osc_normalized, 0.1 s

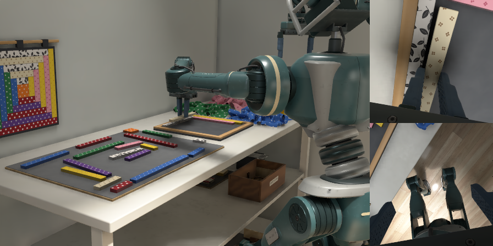R 350 -47 312, 0 0 -100, 0 -100 0, 110. L 581 326 51, 0 0 -100, -74 -67 0, 21. Base. Camera -1129 782 419, 94 -26 -22, -26 -97 1

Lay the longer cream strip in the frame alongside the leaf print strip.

[0.000, 0.000, 0.000, 0.000, 0.000, 0.000, -1.00, 0.014, -0.016, -0.021, 0.000, 0.000, 0.000, 0.71, 0.000, 0.000, 0.000]
